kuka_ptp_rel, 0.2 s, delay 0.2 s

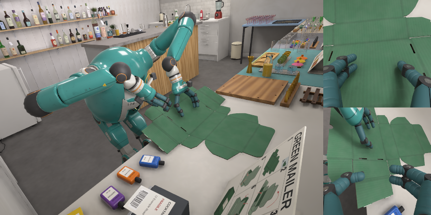R joints 93 88 -42 114 115 -67 54, 504 -166 958, 18 59 -79, 98 -12 14, 45, tips 0 -32 130, 12 30 131, -12 30 131. L joints 155 42 -117 113 -92 55 3, 513 9 866, 43 -1 -90, -13 -99 -5, 85, tips 0 52 146, 12 -50 146, -12 -50 147. Torso joints 343. Base. Camera 980 -674 1326, -61 64 -47, 76 64 -11

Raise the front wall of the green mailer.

R: PTP_REL {A1 -2.09, A2 -6.05, A3 0.27, A4 -9.24, A5 0.22, A6 2.15, A7 -8.17}
R: GRIP(44.8)
L: PTP_REL {A1 -2.61, A2 -1.29, A3 -1.80, A4 7.29, A5 -18.37, A6 5.52, A7 12.20}
L: GRIP(84.5)
